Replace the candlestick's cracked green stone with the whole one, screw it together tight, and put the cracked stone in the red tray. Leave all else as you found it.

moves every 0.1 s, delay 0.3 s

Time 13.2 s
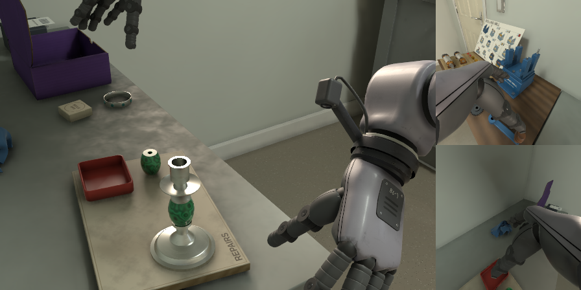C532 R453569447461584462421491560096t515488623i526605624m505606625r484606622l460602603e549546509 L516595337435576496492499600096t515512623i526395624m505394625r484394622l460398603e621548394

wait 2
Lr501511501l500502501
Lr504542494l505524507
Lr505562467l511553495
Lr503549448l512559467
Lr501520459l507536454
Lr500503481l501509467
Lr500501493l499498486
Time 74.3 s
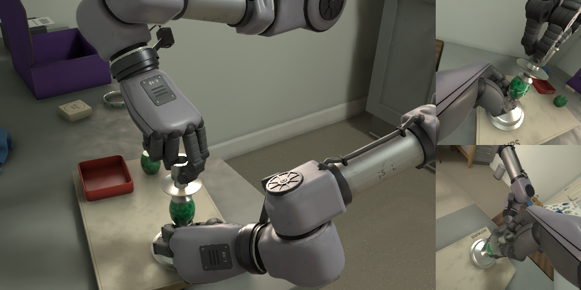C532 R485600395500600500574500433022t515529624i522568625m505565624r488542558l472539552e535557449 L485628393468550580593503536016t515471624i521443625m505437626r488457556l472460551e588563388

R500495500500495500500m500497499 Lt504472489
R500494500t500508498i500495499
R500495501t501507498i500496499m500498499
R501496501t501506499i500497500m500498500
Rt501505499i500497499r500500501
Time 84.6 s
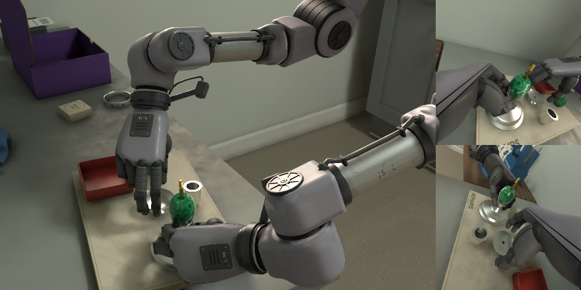C532 R474629418501600499488499401070t515504624i524589626m505589625r489540566l473538559e547577475 L485628394468550580593503536016t515470624i521443625m505436626r488457556l472460551e588563388

R504489491494514490500t500504500i500497500
R505489490494514490500t500502500
R506490490494513490500t500508500i500495500m500495499r500500499l500500499
R505491491494513491500t500502500i500499500m500499500r500500501l500499500
R505492490494514491500m500501500r500500501
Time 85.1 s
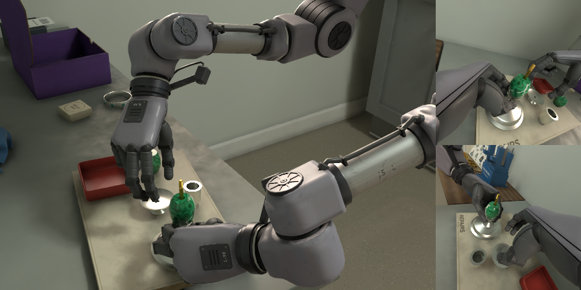C532 R476620414517598486462494408051t515513624i523579625m505579625r489540566l473538559e547577477 L485628394468550580593503536016t515470624i521443625m505436626r488457556l472460551e588563388

R506492490494514490500
R506492490494513490500
R506492490494514491500
R506494489495514491500
R507495488494514490500
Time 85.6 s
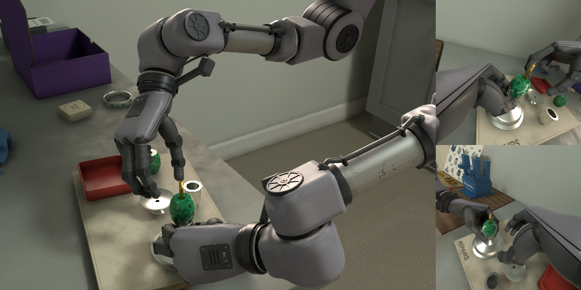C532 R479615407529591470439493421047t515516624i523578625m505578625r489540566l473537559e551579477 L485628394468550580593503536016t515470624i521443625m505436626r488457556l472460551e588563388

R507496488494513490500
R508500489495511492500t500503500i500497500m500497500
R507506490497508495500t500505500i500495500m500495500
R507511491499504497500m500495500
R507513491t500504500i500496500m500495500
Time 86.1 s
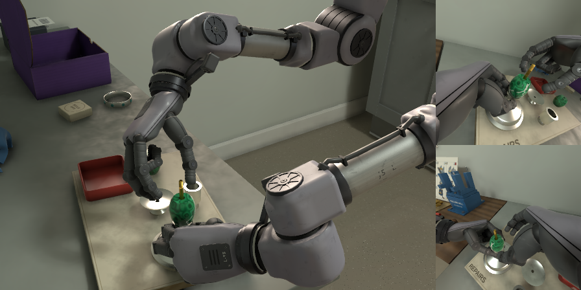C532 R482612401534582454422498438048t515516624i523578625m505578625r489540566l473537559e557581475 L485628394468550580593503536016t515470624i521442625m505436626r488457556l472460551e588563388

R505511493t500503500i500496500m500495500
R504506497t500503500i500496500
Rt500501500i500501500m500499500
R501501500t501509498i500498499m500497498r500500498l500501499
Rt501516496i500494498m500493497r500500497l500500497
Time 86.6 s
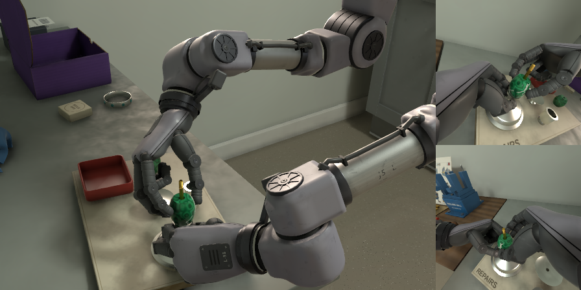C532 R485617396535579449417500444034t515521624i523571625m505570625r489540566l473537559e561581471 L485628394468550580593503536016t515470624i521443625m505436626r488457556l472460551e588563388

Rt501519495i499491498m500491497r500500497
Rr500500497l500500498
Rt501516496m500490497r500500497l500500498
Rt501512497i500495499m500492498r500500497l500500498
Rr500500497l500500498
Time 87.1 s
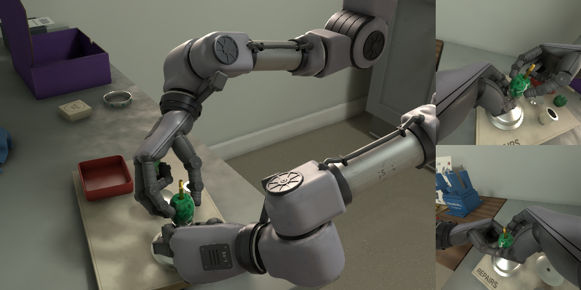C532 R485617396535579449417500444030t515525624i522569624m505570624r489540563l473537557e561581471 L485628394468550580593503536016t515470624i521443625m505436626r488457556l472460551e588563388

Rr500501497l500501498
R500496501r500501497l500501498
R500486501
R500477500r500501498l500501498
R501472500
R501472500t501515497i500494499r500502499l500501499
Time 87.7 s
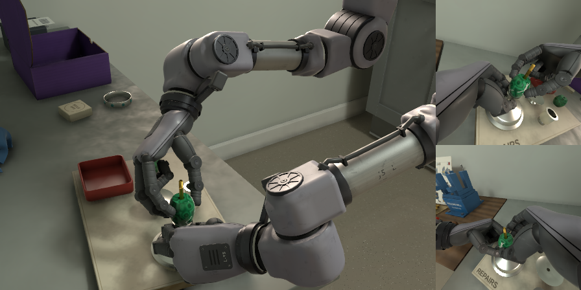C532 R485617396535579449417500444030t515524624i522569624m505570625r488541558l473538554e561581471 L485628394468550580593503536016t515470624i521442625m505436626r488457556l472460551e588563388

R500472500t501517496i499493499m500491497l500501499
R499474501499501500500t501519495i499492498m500490496
R498478503m500489497
R494486508500503500500t502519495
R487494516500506500500
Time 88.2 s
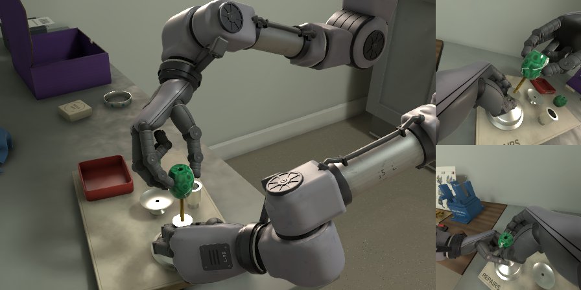C532 R485604396534579449417500444030t515524624i522569625m505570625r488543556l472539551e560581470 L485628394468550580593503536016t515470624i521442625m505436626r488457556l472460551e588563388

R480502525500509500500
R474509532500511499500
R471513535500513500500
R470516537500514500500
R471518536500515500500
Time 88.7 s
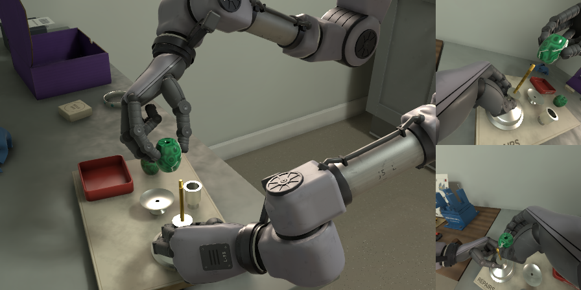C532 R481596401530579446413500450030t515524624i522568625m505569625r488543556l472540551e558581475 L485628394468550580593503536016t515470624i521443625m505436626r488457556l472460551e588563388

R470519536500515500500
R471521536500514500500
R471522535501514501500
R473523533501514501500
R476525529500513500500
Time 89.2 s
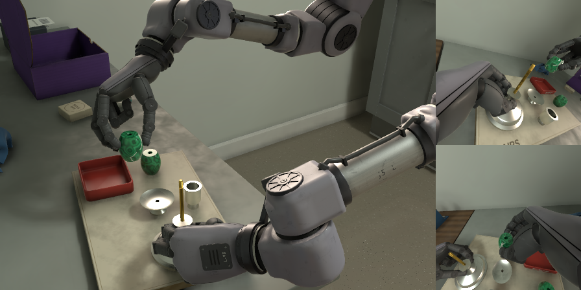C532 R463605421515578440403500476030t515524624i522568625m505569625r488543556l472540551e553581490 L485628394468550580593503536016t515470624i521442625m505436626r488457556l472460551e588563388

R481525524500512500500
R489521514500508501500
R496516506501505500500
hold
R500502500500501500500
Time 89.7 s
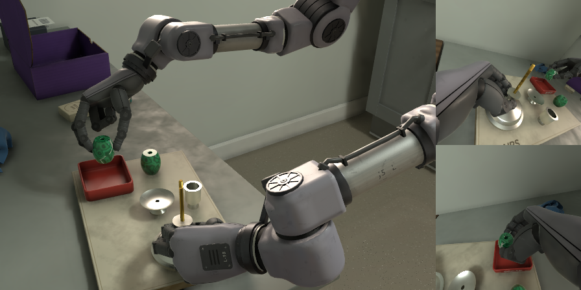C532 R448617438501578438400500499030t515524624i522568625m505569625r488543556l472540551e550580497 L485628394468550580593503536016t515470624i521442625m505436626r488457556l472460551e588563388

hold
R501500500
R502503500
R503509500
R503514500
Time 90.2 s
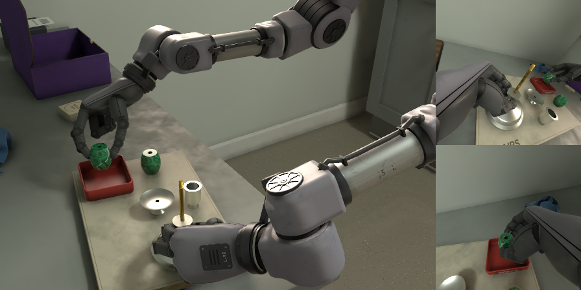C532 R447622439498579438400500504030t515524624i522568625m505569625r488543556l472540551e550580496 L485628394468550580593503536016t515470624i521442625m505436626r488457556l472460551e588563388

R503513500
R502512500t502511498i500496499m500494498
R502511500t500501500i500499500m500499500
R501509500t500499500i500501500m500501500
hold
